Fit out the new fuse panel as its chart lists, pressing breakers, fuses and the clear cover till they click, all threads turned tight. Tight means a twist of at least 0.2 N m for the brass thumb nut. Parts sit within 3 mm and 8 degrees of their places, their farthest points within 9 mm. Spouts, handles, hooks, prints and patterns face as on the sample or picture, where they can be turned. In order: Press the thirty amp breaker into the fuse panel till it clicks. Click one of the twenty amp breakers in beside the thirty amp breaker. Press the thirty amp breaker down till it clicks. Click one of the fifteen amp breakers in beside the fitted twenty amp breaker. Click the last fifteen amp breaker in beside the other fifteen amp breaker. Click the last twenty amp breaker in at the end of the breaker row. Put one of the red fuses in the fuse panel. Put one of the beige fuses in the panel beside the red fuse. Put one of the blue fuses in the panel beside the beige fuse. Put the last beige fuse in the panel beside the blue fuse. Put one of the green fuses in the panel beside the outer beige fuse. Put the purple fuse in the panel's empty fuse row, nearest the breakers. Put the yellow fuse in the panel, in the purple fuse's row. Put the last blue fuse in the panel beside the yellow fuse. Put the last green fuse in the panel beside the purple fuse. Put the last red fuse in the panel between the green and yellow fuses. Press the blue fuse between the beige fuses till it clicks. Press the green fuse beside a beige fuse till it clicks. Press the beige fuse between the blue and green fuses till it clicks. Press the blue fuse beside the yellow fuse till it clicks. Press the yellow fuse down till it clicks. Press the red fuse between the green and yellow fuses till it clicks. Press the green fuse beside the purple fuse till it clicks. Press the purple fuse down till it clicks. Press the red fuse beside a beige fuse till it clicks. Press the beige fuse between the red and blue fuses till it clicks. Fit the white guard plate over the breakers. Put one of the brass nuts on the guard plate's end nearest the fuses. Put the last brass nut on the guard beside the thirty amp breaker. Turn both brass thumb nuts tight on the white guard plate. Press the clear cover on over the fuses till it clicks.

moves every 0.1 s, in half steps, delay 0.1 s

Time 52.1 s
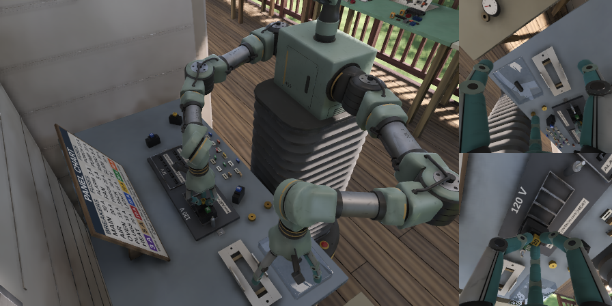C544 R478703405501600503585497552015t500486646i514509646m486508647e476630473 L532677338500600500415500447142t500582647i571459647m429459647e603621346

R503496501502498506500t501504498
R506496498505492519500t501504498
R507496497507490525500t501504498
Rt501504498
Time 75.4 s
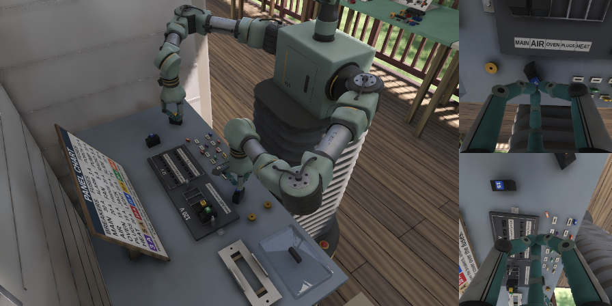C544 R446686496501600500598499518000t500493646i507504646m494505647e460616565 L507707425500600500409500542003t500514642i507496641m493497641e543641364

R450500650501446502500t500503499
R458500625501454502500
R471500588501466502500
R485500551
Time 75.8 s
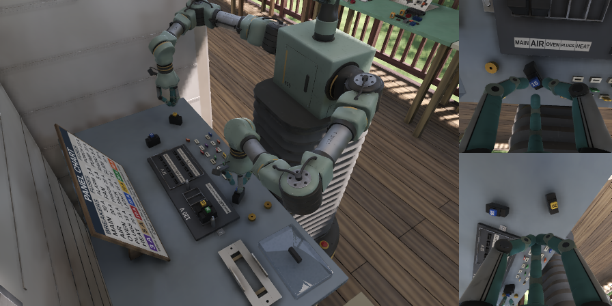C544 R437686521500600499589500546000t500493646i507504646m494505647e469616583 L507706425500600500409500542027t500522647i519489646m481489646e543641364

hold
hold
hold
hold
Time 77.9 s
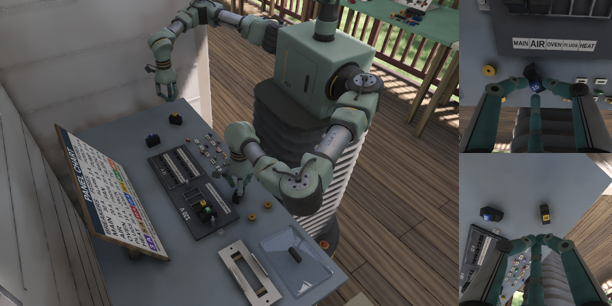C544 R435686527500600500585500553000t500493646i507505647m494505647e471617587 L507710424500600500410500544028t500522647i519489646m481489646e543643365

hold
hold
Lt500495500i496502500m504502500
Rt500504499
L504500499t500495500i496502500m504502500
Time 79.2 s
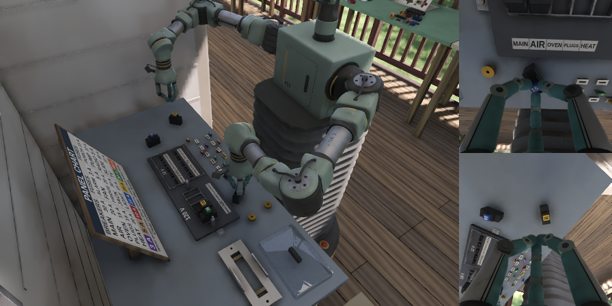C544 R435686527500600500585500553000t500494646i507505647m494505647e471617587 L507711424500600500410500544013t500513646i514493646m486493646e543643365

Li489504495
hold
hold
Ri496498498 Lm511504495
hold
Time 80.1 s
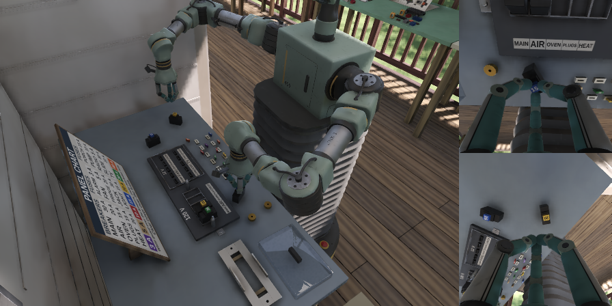C544 R435686527500600500585500553000t500494646i507505647m494506647e471617587 L507707424500600500410500544013t500513646i514493646m486492646e543642364

L482398492501510502500
L454406481500524506500i488504494
L421426468501540508500
L389454457502554512500
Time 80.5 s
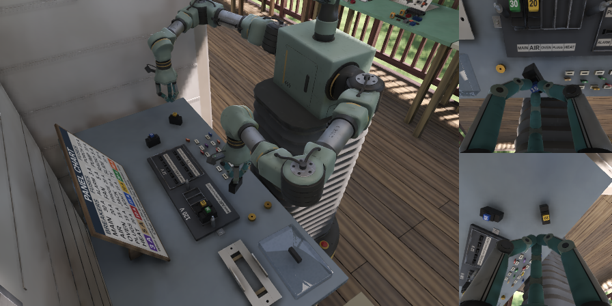C544 R435686527500600500585500553000t500494646i507505647m494506647e471617587 L503693423498600500414498551013t500513646i514493646m486492646e542632363

L374480450503562514500
L373504448504562516500
L390526454503554514500
L421548466504540509500
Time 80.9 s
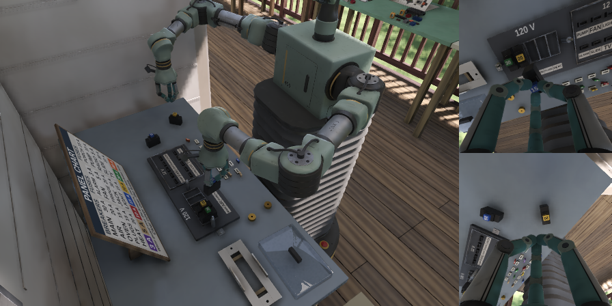C544 R435686527500600500585500553000t500494646i507505647m494506647e471617587 L483690415492600504435492575013t500513646i513492646m486492646e539625365

L454562479502526506500
L479568489
L492556495t500495497i488503494m512504494
L499536498
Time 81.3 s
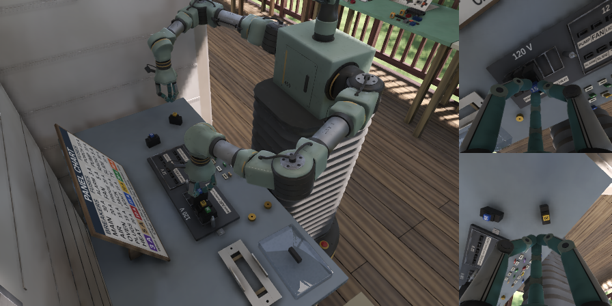C544 R435686527500600500585500553000t500494646i507505647m494506647e471617587 L474700412490599506447489584013t500513646i513492646m486492646e537630367

hold
L502504499501500502500
hold
hold
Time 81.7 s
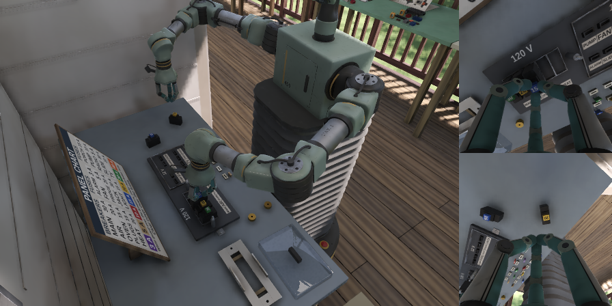C544 R435686527500600500585500553000t500494646i507505647m494506647e471617587 L474703412489599506447489584013t500512645i513492646m486492646e537633367

Ri495498498 L504500499497502499500
L506502500497502497500
L506504500497502497500
L508504499
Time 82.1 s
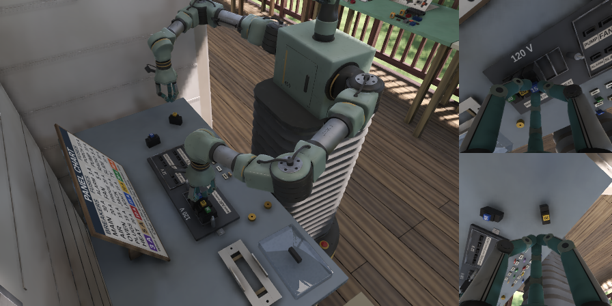C544 R435686527500600500585500553000t500494646i507505647m494506647e471617587 L474704412490599505448490585013t500512645i513492646m486492646e537634368

L508506499499500498500
L509506501497500497500
L501506504494500489500t500496498i487504494m513504493
L494504507490500485500
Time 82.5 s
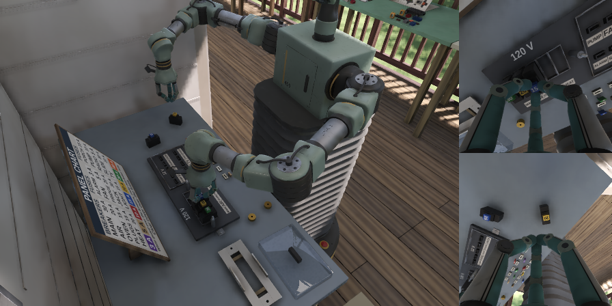C544 R435686527500600500585500553000t500494646i507505647m494506647e471617587 L475705412492600504448492585013t500512645i513492646m486492646e536634368

L489504506489500483500
L491504505491500486500i488503495
L495504504495500491500
Lt500496499i488504494m513503494
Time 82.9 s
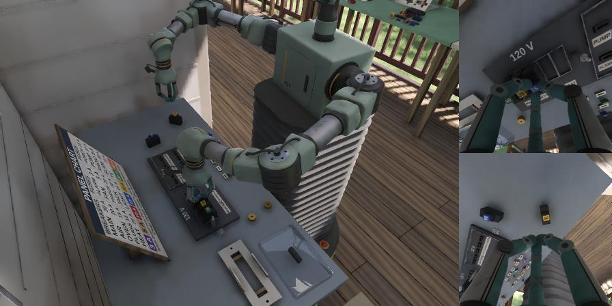C544 R435686527500600500585500553000t500494646i507505647m494506647e471617587 L473706413501600499448501585013t500513645i513492646m487492646e530632373

Li487504494
hold
hold
Rt500504498
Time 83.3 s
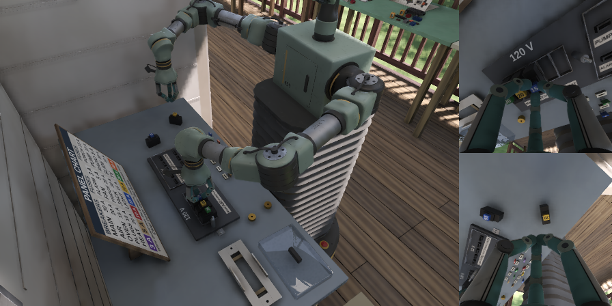C544 R435686527500600500585500553000t500494646i507505647m494506647e471617587 L473707413502600498448502585013t500513646i514492646m487492646e529632375

L504502499t500494497i485505492m515505492
L504510499i484505492m516505492
L504520500
L504526500m515505492
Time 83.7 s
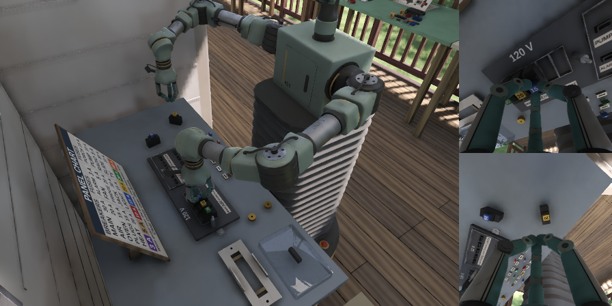C544 R435686527500600500585500553000t500494646i507505647m494506647e471617587 L473707413501600498448502585012t500512645i513492646m487492646e529632375

L506534500i485504493
L506538498
L507540497t500493497i488507494m512507494
hold
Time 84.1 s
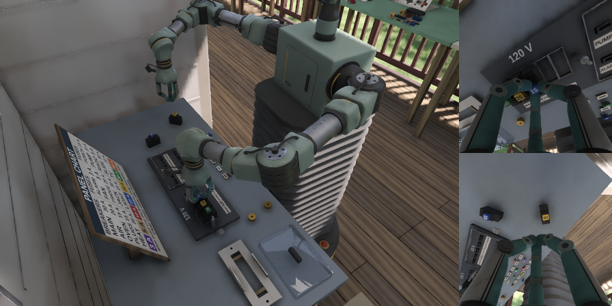C544 R435686527500600500585500553000t500494646i507505647m494506647e471617587 L473708413500600498448502585012t500511645i513492645m487492644e529633375

L507530497
L506516498
L505502496
L505490496
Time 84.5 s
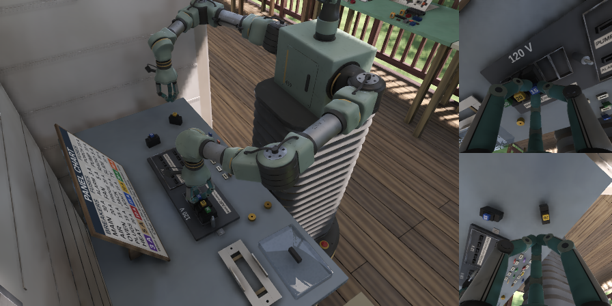C544 R435686527500600500585500553000t500494646i507505647m494506647e471617586 L473708413501600498448502585012t500511645i513493645m486493644e529633375

L505486496
hold
R504494500500500500500 L504488499
L504490499
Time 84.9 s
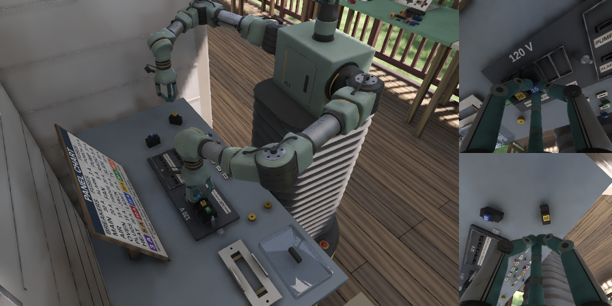C544 R434686527500600500585500553000t500494646i507505647m494506647e471617587 L473707413502600498448502585013t500513646i513494645m486493645e529632375

hold
Lt500490495
R503498497500496500500t500504499i496499498 Lt500493496i490504495m510504495
R497504486500480500500t500499500i500501499m500500499 L504494499t500498499i497501499m503501499
R487514473500458500500t500490500i508505500m492505500 L504496499t500501500i501500500m499500500
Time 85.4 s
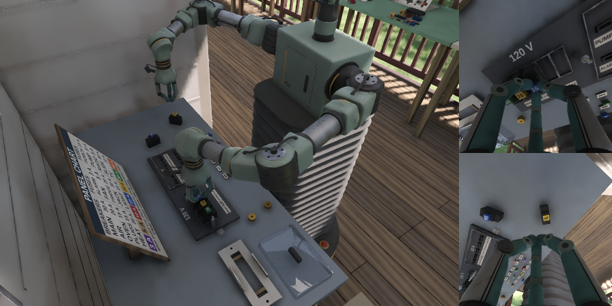C544 R434686527500600500584500554000t500494646i507505647m494506647e471617587 L473707413502600498448502585013t500513646i513494646m486494646e529632375

R477526455500428500500t500484500i513508500m486507500e463496443 L504498499t500502500i502499500m498499500
R467534442500404500500 L504494499t500503500i503498500m497498500
R459540432500388500500i508504500 L504472499t500504500i503497500m497497500
R458542428498382501500i503501500m497501500 L504442499t500506500i503497500m497497500
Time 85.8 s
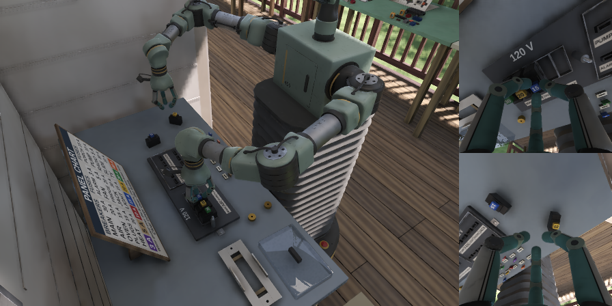C544 R430691520501600500557499582027t500479647i518512647m482512647e467616580 L473706413501600498448502585019t500517647i516492646m483492646e529632375

R457542426498380501500 L507412497503498501500m499498500
R457542426498378501500i500499500 L515398490503492503500
R459542426498378501500 L541404467503474503500i501499501m500499501
R460544429499384503500m500499499 L569422440503454501500
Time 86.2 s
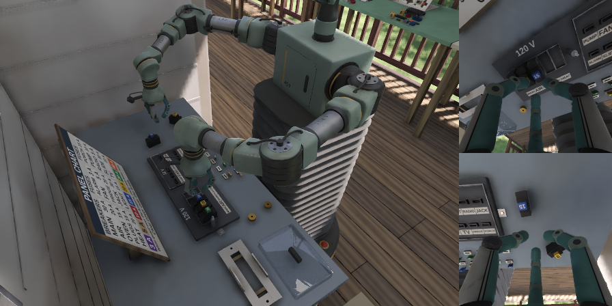C544 R423698508501600500494500600030t500478647i520512647m480512647e460617567 L474694412500600499446501584026t500522647i518490646m482490646e530625373

R466544440499402503500 L596450414501434502500e595490423
R477540455499426503500i499499500m501499500 L614472399500422500500
R487528473498454501500 L623488391500414500500
L627496390500412500500
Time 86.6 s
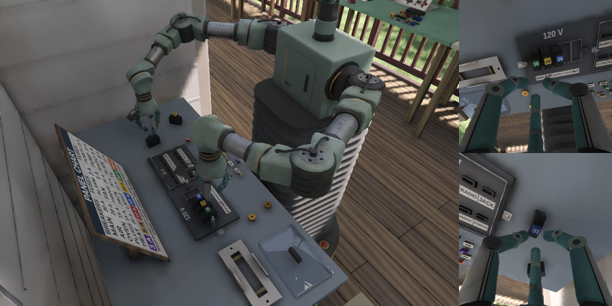C544 R417706498501600500443500582029t500478647i519511647m481511647e456622552 L491686396500600500416500555027t500522647i519489647m481489647e550621358

R500504496 L627498390500412500500
L627498390500412500500
L625498390500412500500
L625498390499412498500
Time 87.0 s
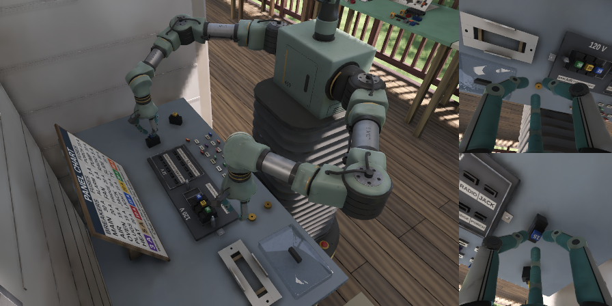C544 R417707498501600500440501580028t500478647i519511647m481511647e455622552 L508686380499600500401499515027t500522647i519489647m481489647e569623350

L626498388501412497500
L623498391501414497500
L607500406500426500500
L586502427500440500500
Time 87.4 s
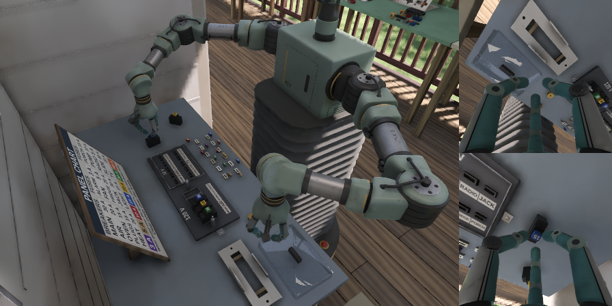C544 R417707498501600500440501580028t500478647i519511647m481511647e455622552 L528686362500600501406500466027t500522647i519489647m481489647e594624345

L554502456498462501500
hold
L511498494
hold
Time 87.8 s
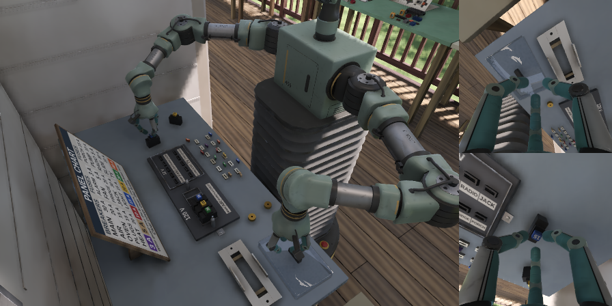C544 R417707498501600500440501580028t500478647i519511647m481511647e455622552 L537686355499600500415499447027t500522647i519489647m481489647e607625346

hold
hold
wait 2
R500498504 L499496503
hold
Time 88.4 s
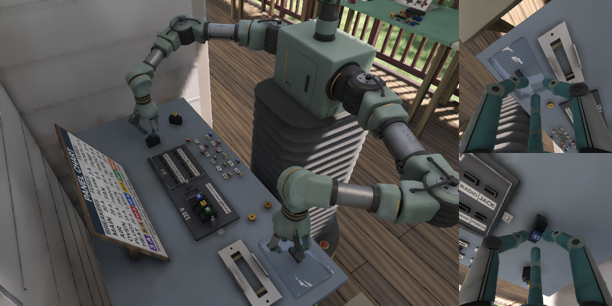C544 R417707498501600500440501580028t500478647i519511647m481511647e455622552 L537686354499600500415499447027t500522647i519489647m481489647e607625346

hold
R501498504
hold
hold
R502510499501496502500
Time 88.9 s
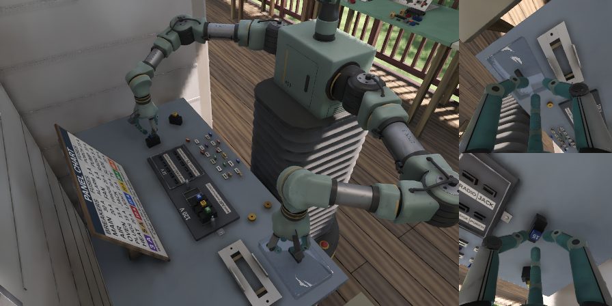C544 R416707498501600500440501580028t500478647i519511647m481511647e455622552 L537686355499600500415499447027t500522647i519489647m481489647e607625346

R500522500500494500500
R502522499
hold
R502504499
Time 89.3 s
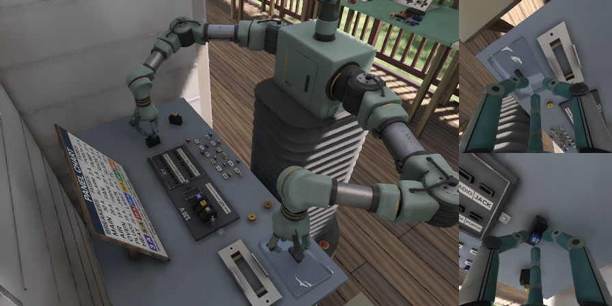C544 R416710498501600500438501578028t500478647i519511647m481511647e455624551 L537686355499600500415499447027t500522647i519489647m481489647e607625346

hold
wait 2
Rt500505500i496497500m505497500
hold
Rt500505500i496497500m505497499
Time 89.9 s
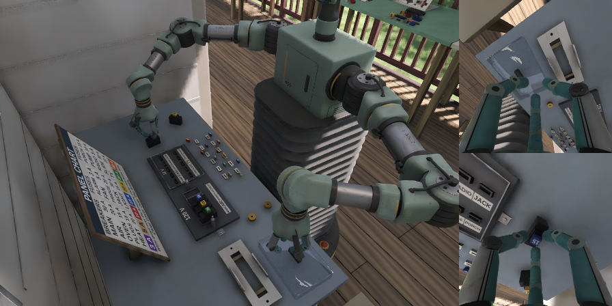C544 R416710498501600500438501578026t500479647i518511647m482511647e455624551 L537686355499600500415499447027t500522647i519489647m481489647e607625346

Rt500505500i495497500m506497499
Rt500505500i499500500m501499499
Rt500505500
Rt500502499i495498498m505497498
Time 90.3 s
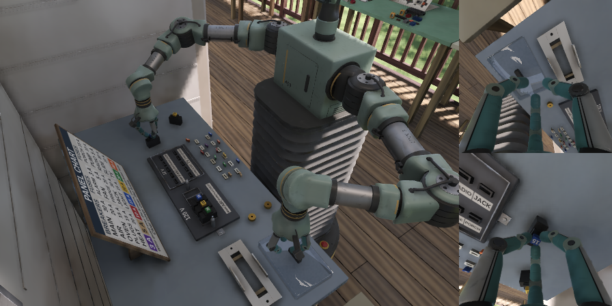C544 R416710498501600500438501578017t500485647i515508647m485508647e455624551 L537686355499600500415499447027t500522647i519489647m481489647e607625346

Rt500504497i490494495m510494495
Rt500507495i486491492m514492493
Ri487493493m513494494
Rm512496494
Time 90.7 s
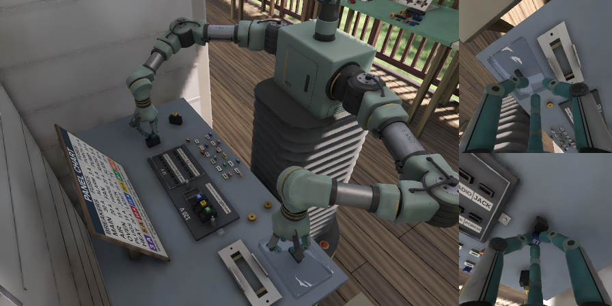C544 R416710498501600500438501578014t500486646i514507647m487507646e455624551 L537686355499600500415499447027t500522647i519489647m481489647e607625346

Rt500507497i488495494
hold
hold
hold
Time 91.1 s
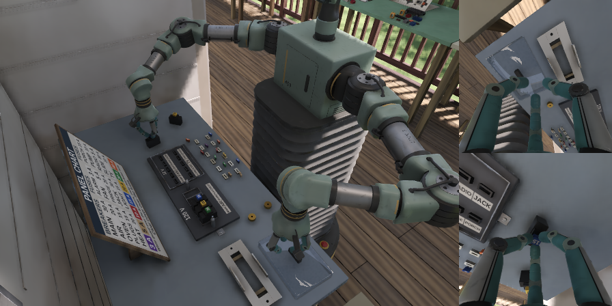C544 R416710498501600500438501578013t500487646i514507646m487507646e455624551 L537686355499600500415499447027t500522647i519489647m481489647e607625346

hold
R501482502
R501454502
R504424499501504502500
R508400493500510500500
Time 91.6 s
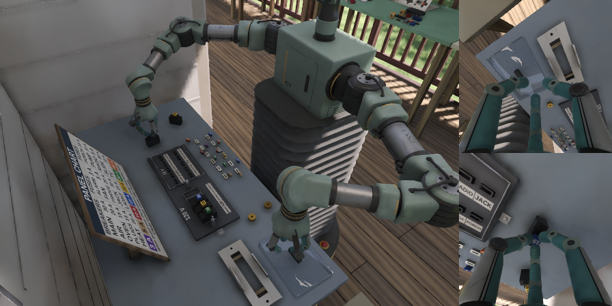C544 R416708498501600500438501578013t500487646i514507646m487507646e455623551 L536686355499600500415499447027t500522647i519489647m481489647e607625346

R522400474500534500500
R541416446497568499500
R559444418496598501500
R567468402496616501500 L501498502
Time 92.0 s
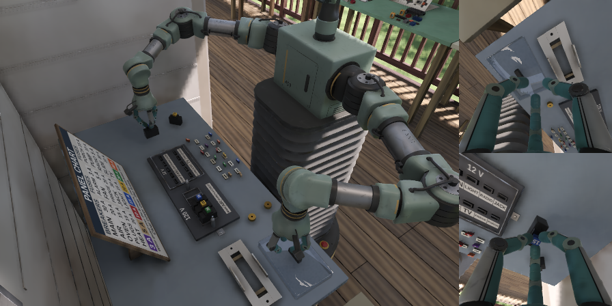C544 R419694494500600499451501587013t500487646i514507646m487507646e456615552 L537686355499600500415499447027t500522647i519489647m481489647e607625346

R572486398496624501500
R574494397496626501500
R575496394495628504500i487496494m512497494
R577496394495630504500
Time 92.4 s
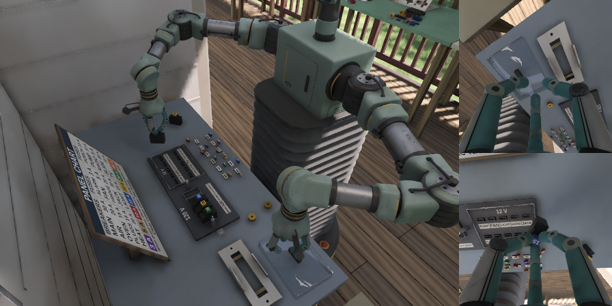C544 R429690478499600498513502599013t500487646i514507646m487507646e454615544 L536686354499600500415499447027t500522647i519489647m481489647e607625346

R578498391495632504500
R578496389498636505500
R579496387498638505500
R580496384500640506500
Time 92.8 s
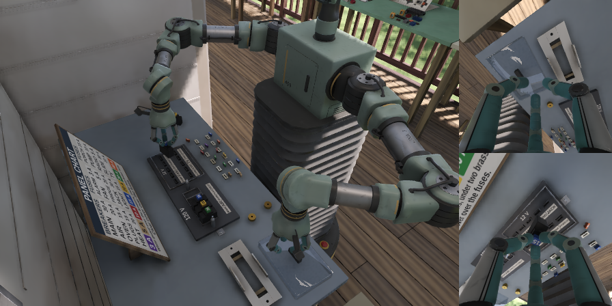C544 R441690460495600499575505566013t500487646i514508646m487507646e454618530 L537686355499600500415499447027t500522647i519489647m481489647e607625346

R580498384500640506500
R583498385502640506500
R581498386502640506500
R579500387504638505500
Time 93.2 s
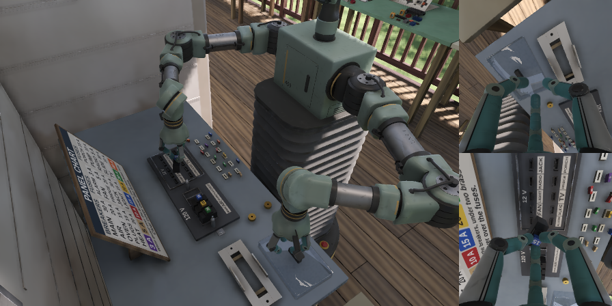C544 R454690441492600505600508495013t500487646i514508646m487507646e457621508 L537686354499600500415499447027t500522647i519489647m481489647e607625346

R577508392504632505500
R565528411503610503500
R549548437503582501500
R529562463501550502500e538566449
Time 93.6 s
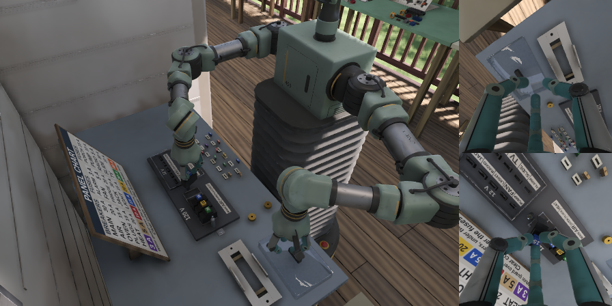C544 R466692423496599512571511430013t500487646i514508646m487507646e466626487 L537686354499600500415499447027t500522647i519489647m481489647e607625346

R515564484499526503500e525562471
R507546495t500505497m513497494e515542488
R503524501498504501500
hold
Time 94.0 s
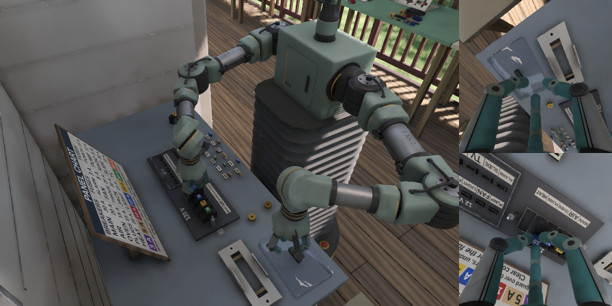C544 R469702418498599513553512416013t500487646i514508647m487508646e470635481 L536686355499600500415499447027t500522647i519489647m481489647e607625346

hold
hold
hold
hold
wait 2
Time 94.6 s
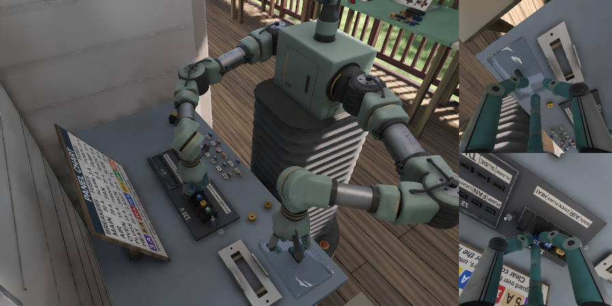C544 R469703418498599512553511416014t500487645i514508647m487508646e470636481 L537686354499600500415499447027t500522647i519489647m481489647e607625346

R500496504
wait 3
R501498502499502496500
R502500499498504494500
R502502499496504495500
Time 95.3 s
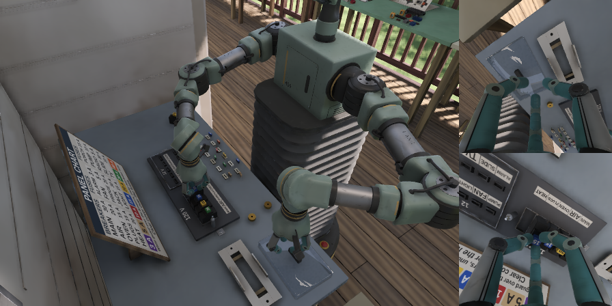C544 R469703418499599512553511416014t500487645i514508647m487508646e470636481 L537686355499600500415499447027t500522647i519489647m481489647e607625346

R500502500
R500504500t500504499m514497494
R499506498
R499506498
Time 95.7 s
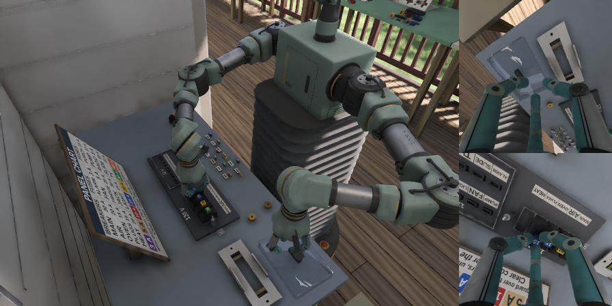C544 R469704417501599511552509415014t500487646i514508647m487508646e470637482 L537686355499600500415499447027t500522647i519489647m481489647e607625346

R499506498496500500500t500505498
R500506506489500498500
R499504515482500498500
R501504519480500497500i486495493
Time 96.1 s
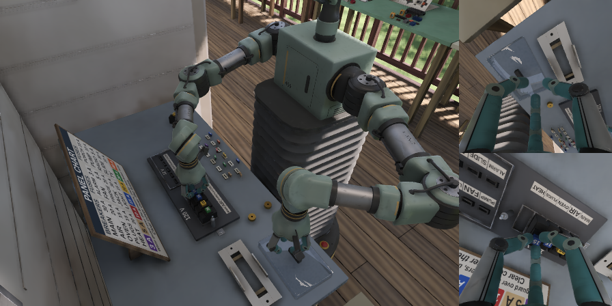C544 R469706417502600508552506415014t500487646i514508647m487508647e470639482 L537686354499600500415499447027t500522647i519489647m481489647e607625346

R500504517482500498500t500504498
hold
hold
R503498503
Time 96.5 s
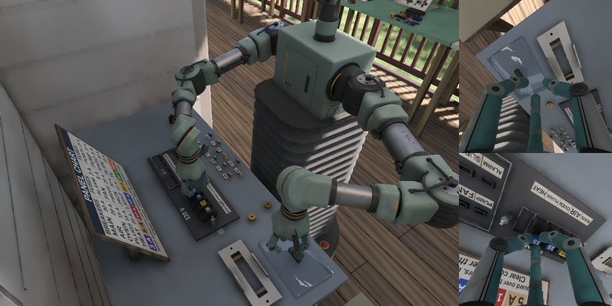C544 R469707419502600499552498414014t500487646i514508647m487508647e466642490 L536686355499600500415499447027t500522647i519489647m481489647e607625346

hold
hold
hold
hold
